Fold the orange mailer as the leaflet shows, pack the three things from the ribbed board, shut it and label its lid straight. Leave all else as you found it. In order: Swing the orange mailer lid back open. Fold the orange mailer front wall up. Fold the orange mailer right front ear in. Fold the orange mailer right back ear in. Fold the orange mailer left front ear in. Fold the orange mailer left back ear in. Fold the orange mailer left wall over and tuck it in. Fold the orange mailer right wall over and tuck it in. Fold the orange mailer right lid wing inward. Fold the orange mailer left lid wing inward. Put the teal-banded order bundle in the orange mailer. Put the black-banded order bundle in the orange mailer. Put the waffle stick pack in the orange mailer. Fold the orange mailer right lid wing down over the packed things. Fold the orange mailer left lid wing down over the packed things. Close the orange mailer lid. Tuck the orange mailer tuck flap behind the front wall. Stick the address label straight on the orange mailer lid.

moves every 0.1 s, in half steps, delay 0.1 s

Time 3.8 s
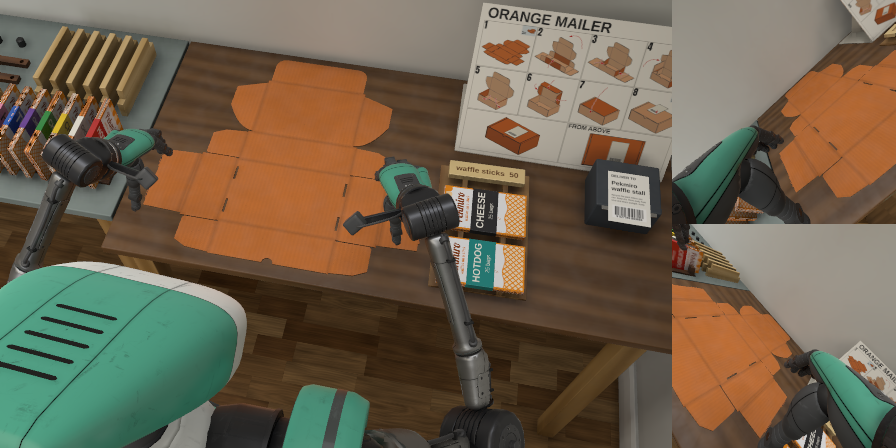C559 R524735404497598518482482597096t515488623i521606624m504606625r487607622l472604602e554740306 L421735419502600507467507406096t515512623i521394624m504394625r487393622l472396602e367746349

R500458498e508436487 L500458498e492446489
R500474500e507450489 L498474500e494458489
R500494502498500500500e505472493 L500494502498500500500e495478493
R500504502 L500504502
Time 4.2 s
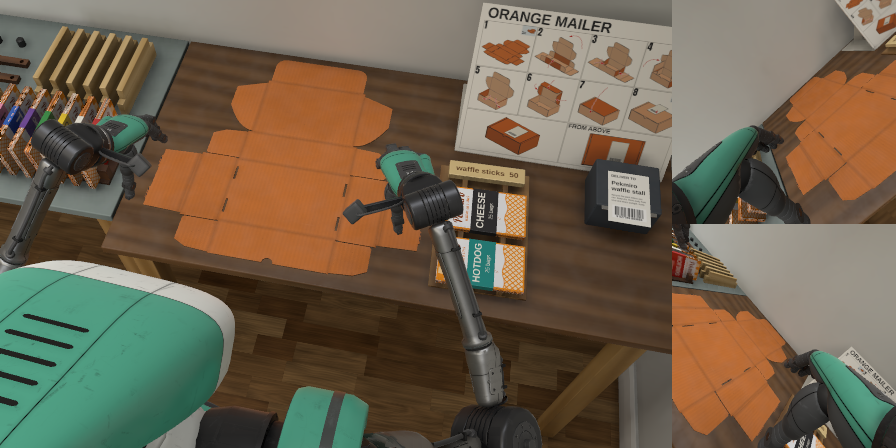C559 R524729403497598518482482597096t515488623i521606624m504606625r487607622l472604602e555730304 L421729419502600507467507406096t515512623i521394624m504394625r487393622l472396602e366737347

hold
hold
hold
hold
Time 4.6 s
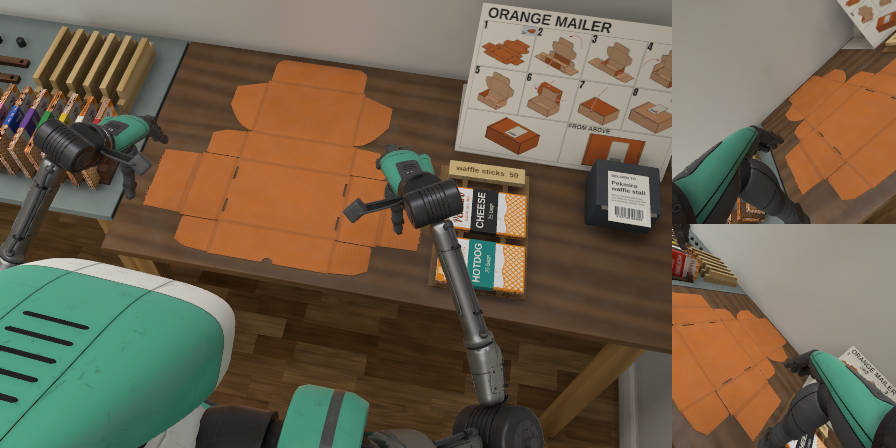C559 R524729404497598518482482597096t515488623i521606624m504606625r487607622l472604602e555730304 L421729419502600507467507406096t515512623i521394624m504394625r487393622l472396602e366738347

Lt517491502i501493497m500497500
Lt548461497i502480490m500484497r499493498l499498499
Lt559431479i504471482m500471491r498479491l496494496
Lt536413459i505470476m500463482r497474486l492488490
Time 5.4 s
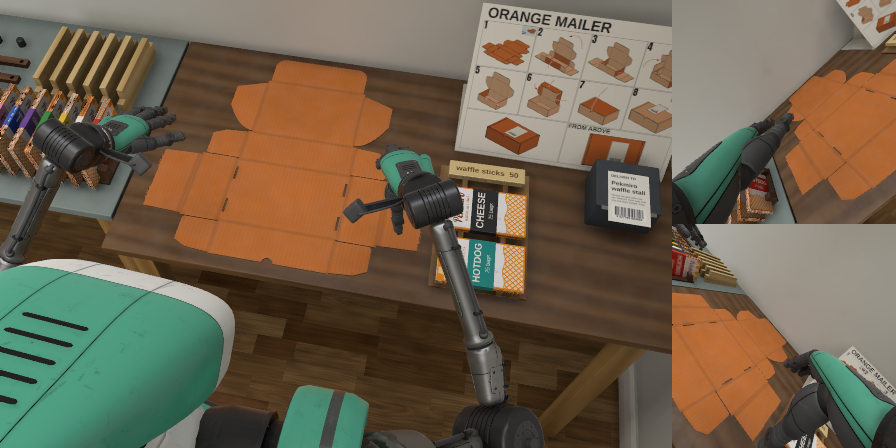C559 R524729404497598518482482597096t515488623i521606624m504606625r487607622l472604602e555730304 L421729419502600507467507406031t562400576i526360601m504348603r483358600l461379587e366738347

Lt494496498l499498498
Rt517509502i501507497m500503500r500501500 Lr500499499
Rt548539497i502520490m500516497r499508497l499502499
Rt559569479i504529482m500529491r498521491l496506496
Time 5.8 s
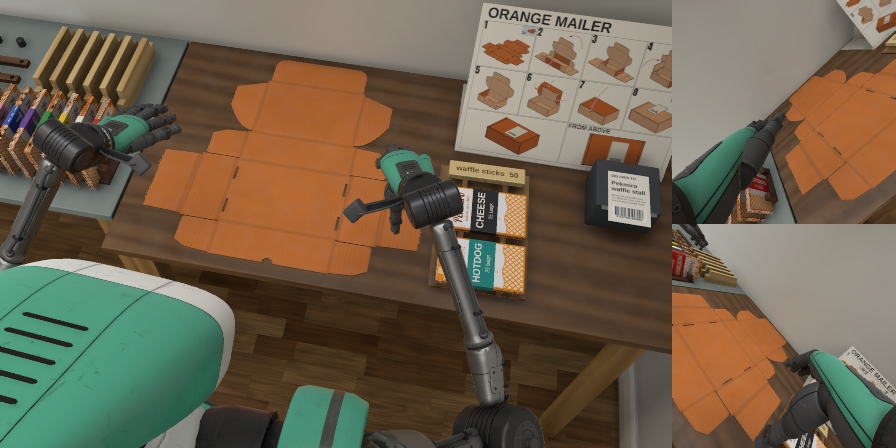C559 R524729404497598518482482597096t537500625i522613621m504612625r487609621l472605602e555730304 L421729419502600507467507406028t556396574i527360601m505347602r482355597l460377585e366738347

Rt536587459i505530476m500537482r497525486l492512490 Ll500500499
Rt497577456m500529481r496526482l491514488
Rt480547472l492513487 Ll501500500
Rt484520489i500503496r499506495l496505494
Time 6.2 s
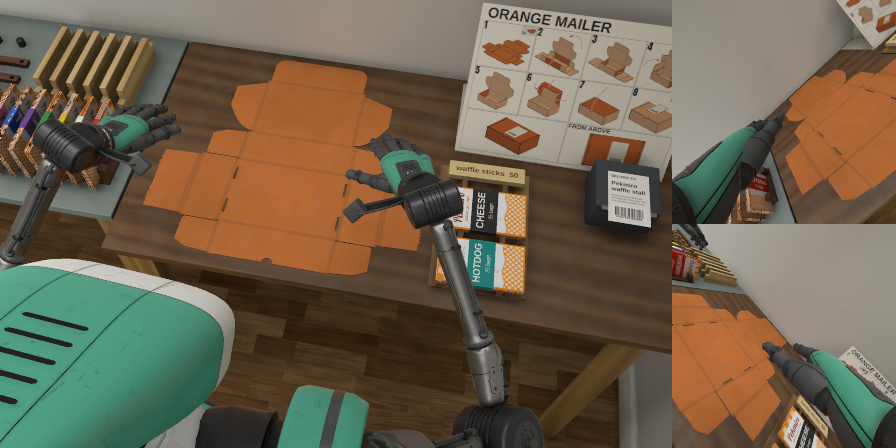C559 R524729404497598518482482597035t567595579i526640602m504651605r483641602l462619590e555730304 L421729419502600507467507406027t556396574i527360601m505347602r482355597l460377585e366738347

Rt491505500i501498502m501492507r500498501l498502497
Rt493495509i502492508m501451524r501471517l500492507
Rt488487514i503483513m501403504r505420511l506456515 Ll499500500
Rt480481514i502477514m501403455r507403469l514424493
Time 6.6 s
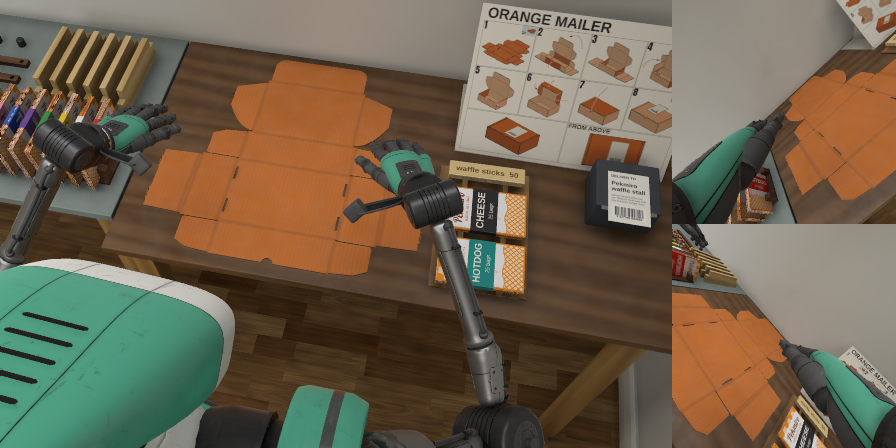C559 R524729404497598518482482597003t554595586i528629611m505596627r485603620l463604602e555730304 L421729419502600507467507406028t556396574i527360601m505347602r482355597l461377585e366738347

Rt479484508m501444438r505433443l516432457
Rt486491503r502479450l515470450
Rt494497499i500498500l505496474
Rt499498501i500501499m500501496l500501494
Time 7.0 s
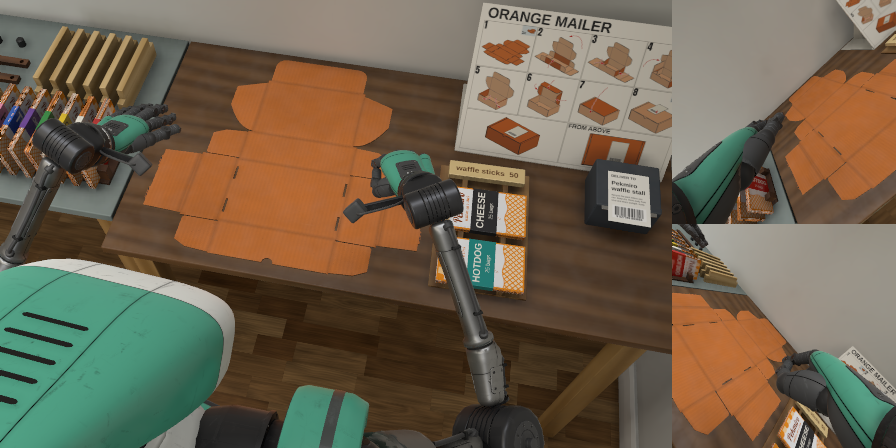C559 R524729404497598518482482597000t533580594i529608623m506540565r490537562l478537558e555730304 L421729419502600507467507406028t556396574i527360601m505347602r482355597l460377585e366738347

R505502505r500500498l500500498 L501502504
R522516527502496502500t500499501i500503498r500500498l500500498 L497520527
R541532553504490501500t500499500l500500498 L495538551498498500500
R551544564504488501500l500500498 L492550564i500497496
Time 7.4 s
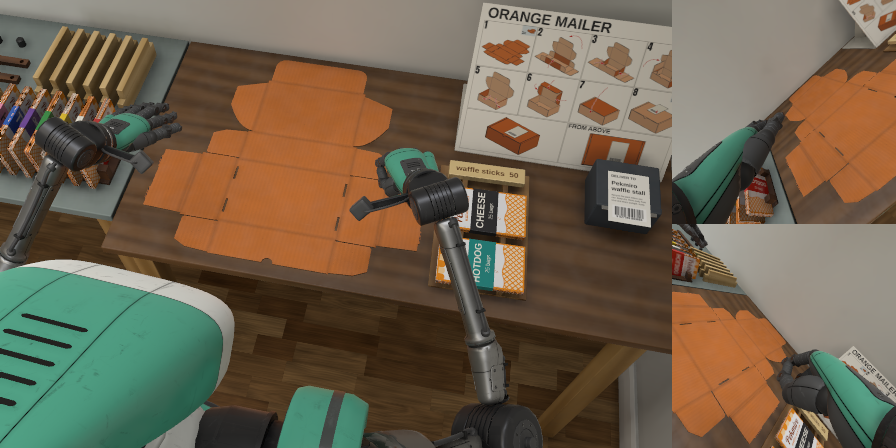C559 R528732409496598519479481596000t533578595i528606624m506541564r490537559l478537556e555730305 L421733424502600506468506406028t556396574i527360601m505347602r482355597l460377585e366738348

R551548564506490501500i501504498 L492552562498496500500
R546552557506492501500 L493554555
R543552551506492501500 L494556549500498502500
R538556545506492499500 L494558543500498502500
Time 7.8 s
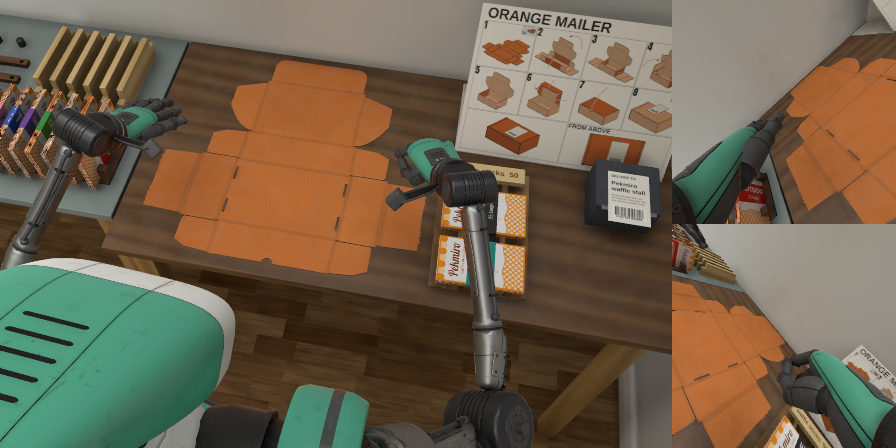C559 R538743421493597521472478593000t533578594i528606624m506541564r490537559l478537554e552730310 L420744436502600504469505405028t556396574i526360601m505347602r482355597l460377585e369738349

R534558542504492499500 L495560539
R527560537504494501500 L496562535500498500500
R524558533504496501500 L496564529500498500500
R519562524504496499500 L497564523
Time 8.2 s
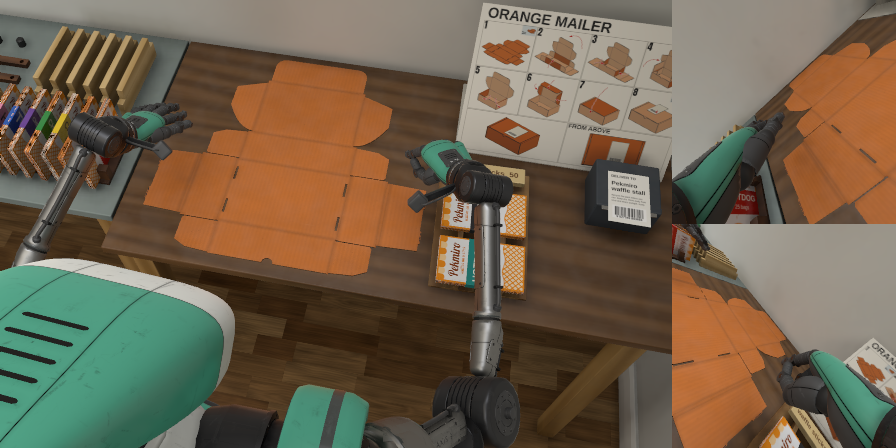C559 R544755429491597523468475591000t533578594i528606624m506541564r490537559l478537554e549731315 L419757444501600503471504404028t556396574i526360601m505347602r482355597l460377585e371739349

R516562518 L498566516
R512564513 L500566512
R507566507 L499568506
R502570502500498500500 L498572502500500500500
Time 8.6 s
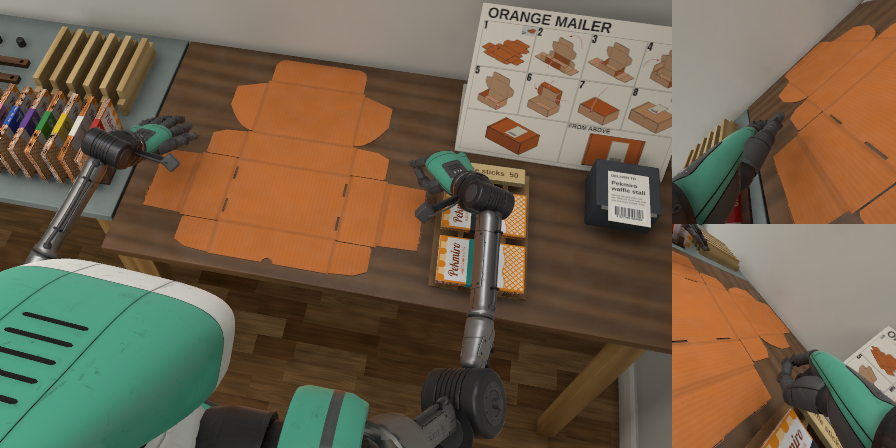C559 R547769433491597524467474591000t533578594i528606624m506541564r490537559l478537554e545732318 L419771447501600504471504404028t556396574i526360601m505347602r482355597l460377585e373741347

R500572500 L498572498
R500558500 L500560498
R500544498 L502546498
R500528498 L500528500
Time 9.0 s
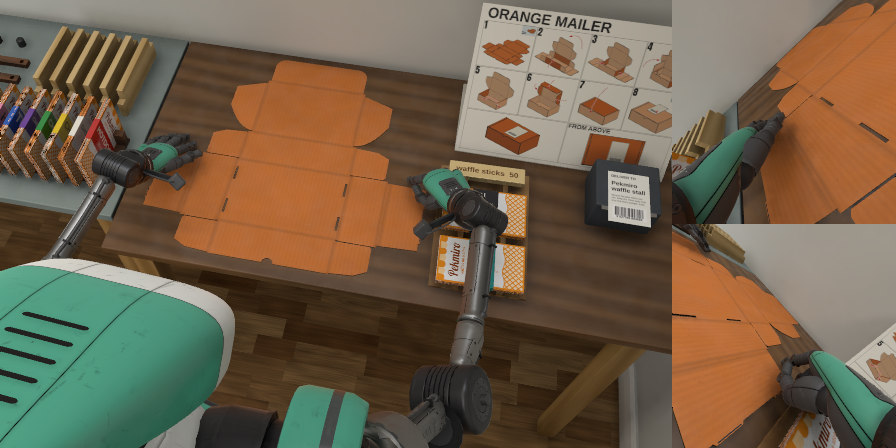C559 R547781433491597524466474590000t533578594i528606624m506541564r490537559l478537554e541734319 L419784447501600503471503404028t556396574i526360601m505347602r482355597l460377585e375743345

R500520498 L500518500
R500514500i500503498 L500512498i501497496m500501502
Ri500503498 L500510500m499501502
Ri500503497 Li501498496
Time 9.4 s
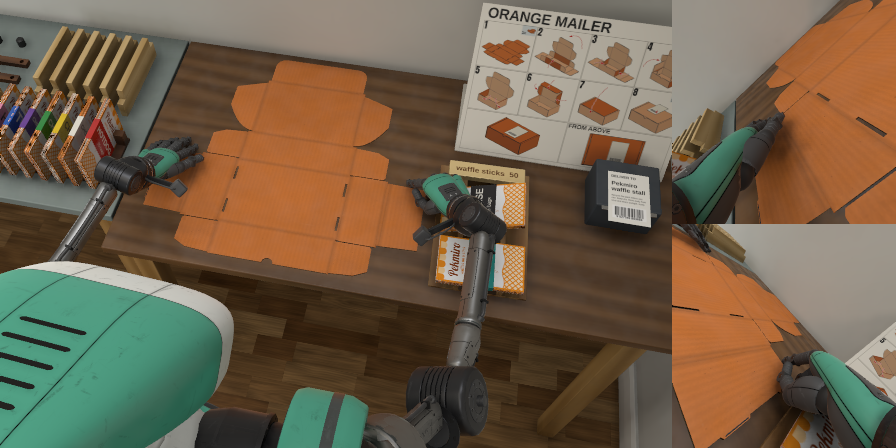C559 R547783433490596526466473590000t533578594i528608623m506541564r490537558l478537554e541734319 L419785447502600505471505404029t556396574i526358599m504345600r482355597l460377585e375743344

Rr500501500 Li501498496
Ri501501497 Li501498496
Ri500499498 Li501498495
Ri500499498 Lm500504504
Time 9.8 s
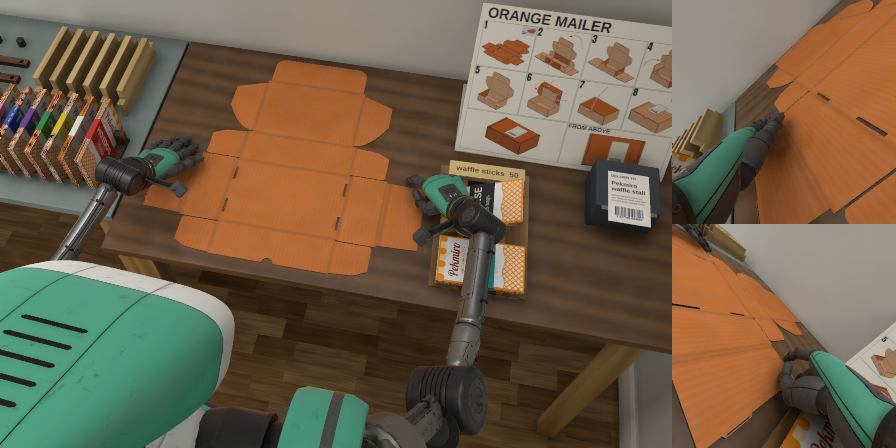C559 R547784433490596525466473590000t533578594i529612619m506541564r490538558l478537554e541735320 L419786447502600505471506404030t556396574i527356597m504345600r482355597l460377585e375744344

Ri500501498 Li500499497
R500500500i500498501 Li500500501m500504505
R500482500i500497502r500499501 Li499502504m500504505
R500466500i500497503 Li500501502m500505506
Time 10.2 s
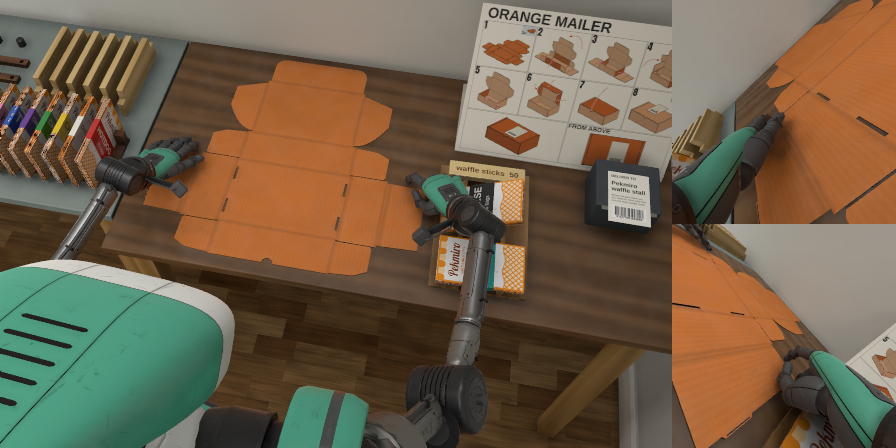C559 R547783433491597524466474590000t533578594i529611619m506541564r490538558l478537554e541735319 L419786447502600505471506404030t556396574i527356596m504345600r482355597l460377585e375744344

R500462502i500499502
R498472502500502500500i500499502 Lm500506506
R496482501500506500500
R492492499496510499500i500500501 Lm500506507
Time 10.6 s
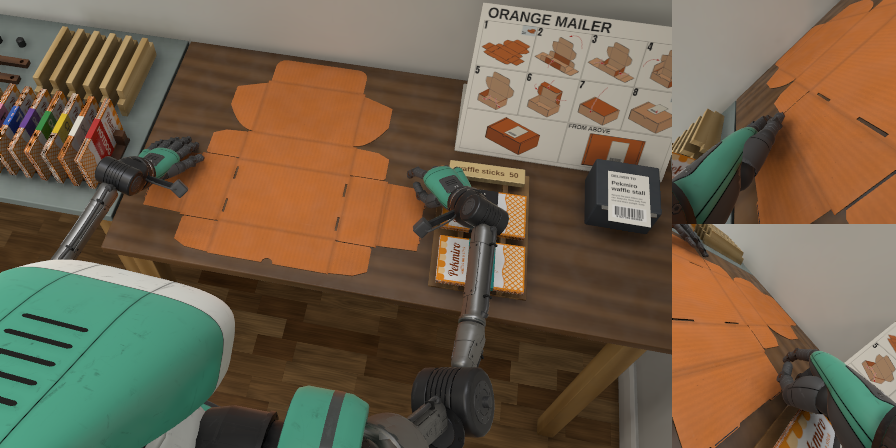C559 R546777433491597524468474591000t533578594i529610621m506541564r490537559l478537554e543734318 L419786447502600506471506404030t556396574i527356597m504346600r482355597l460377585e375744344

R486496498494518499500
R477496497494524499500
R471496496492530497500 Lm500506507
R469494496490532497500 Lm501507507
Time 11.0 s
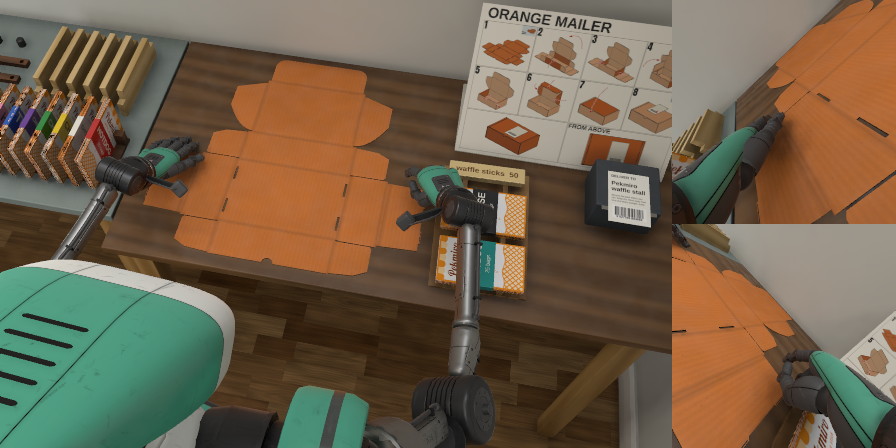C559 R543776432496598520483479596000t533578594i529610622m506541564r490537559l478537554e542736315 L419786447502600506471506404030t556396574i527356597m504346601r482355597l460377585e375744344

R469494498492532499500
R474494501492530499500
R478496501494522499500
R482496502496514501500 Lm500507507
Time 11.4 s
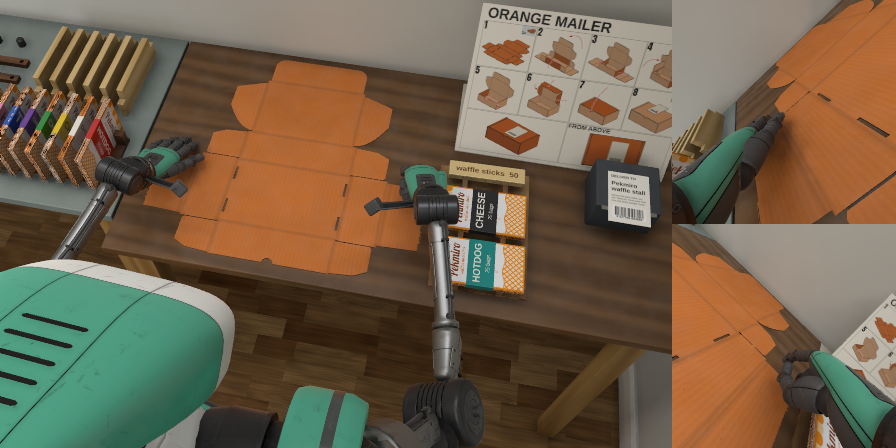C559 R537775431501599515503485599000t533578594i529610622m506541564r490537559l478537554e539739316 L419786447502600506471506404030t556396574i527356597m505346601r482355597l460377585e375744344

R488508502498508500500
R492518501 Lm500507508
R494532501 Lm500508509
R496538501 Lm500507508
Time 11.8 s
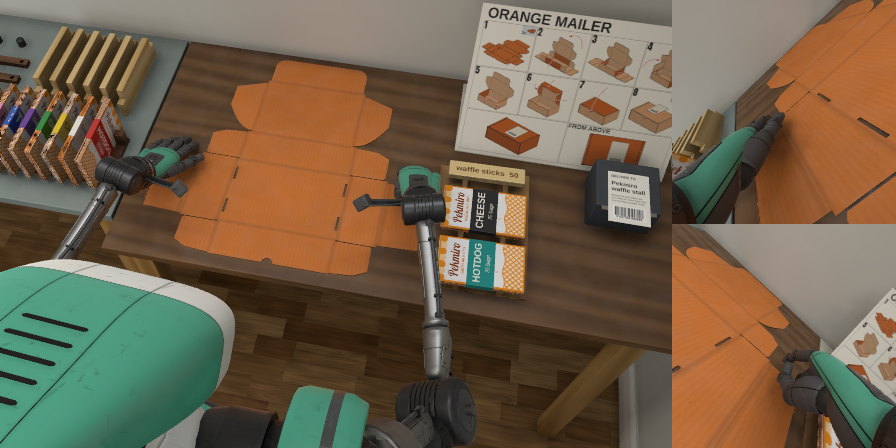C559 R535778431501599514506486599000t533578594i529610622m506541564r490537559l478537554e537740316 L419785447502600506471506404029t556396574i527356597m504346602r482355597l460377585e375744344

R498526500
R500510500
hold
hold
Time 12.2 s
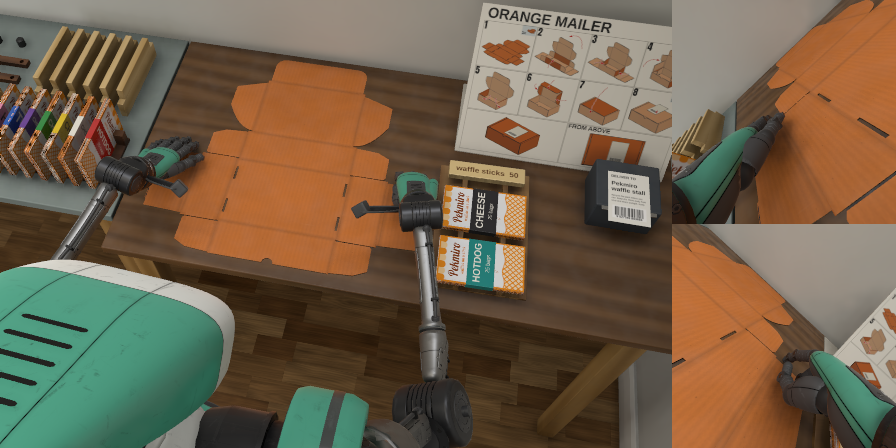C559 R535781431501599515506485599000t533578594i529611621m506541564r490537559l478537554e536741315 L419785447502600506471506404030t556396574i527356597m504346602r482355597l460377585e375744344

R499502492i500500499 L495504478
R495502480 L491500461m501508508
R494502469i500498500 L487500447
R493500461i500498501 L486500441
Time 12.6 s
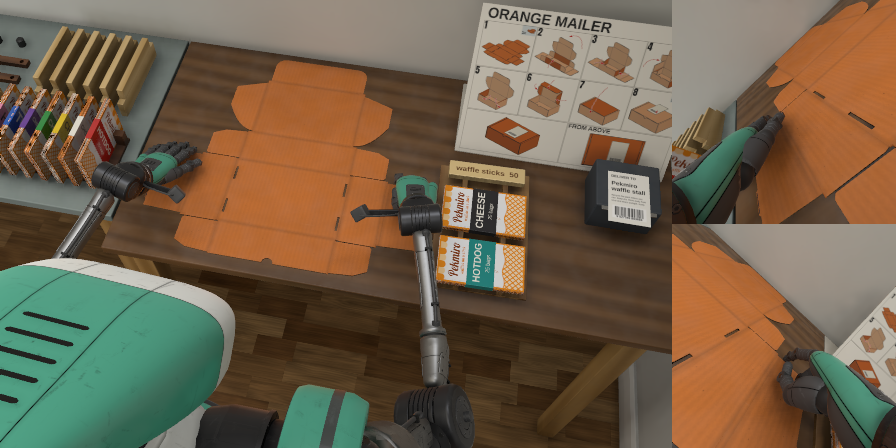C559 R534781428501599515506485599000t533578594i529612620m506541564r490537559l478537554e537742312 L417785441502600506471506404029t556396574i527356597m505348603r482355597l460377585e371745339

R490500453 L488502437
R489500447i500498501 L487504435496498501500m500505506
R488500441i500497502 L487504431
R487500433i499496502 L484502427m500505505
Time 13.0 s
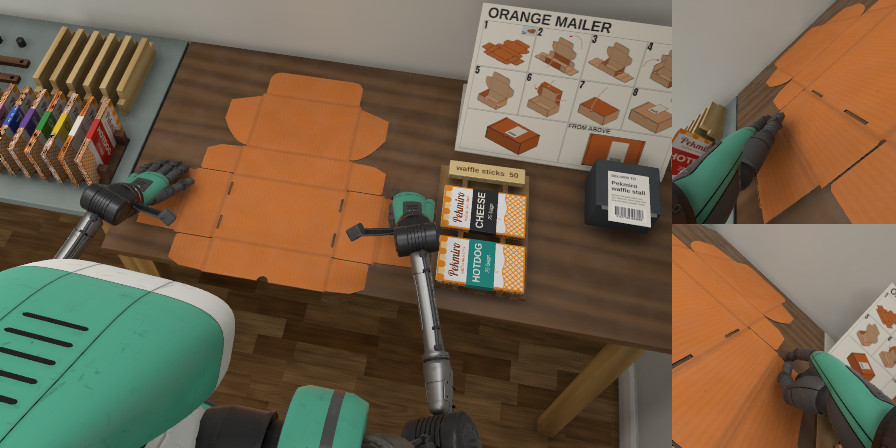C559 R532781417501599515506485599000t533578594i529612620m506541564r490537559l478537554e540745301 L415785428502600506472506404029t556396574i527356597m505347603r482355597l460377585e364748329

R484500423i499496502 L484502423
R483500415 L483502419
R482502410498498500500e524494418 L483502415m499504504
R482500410 L485502417m499503503
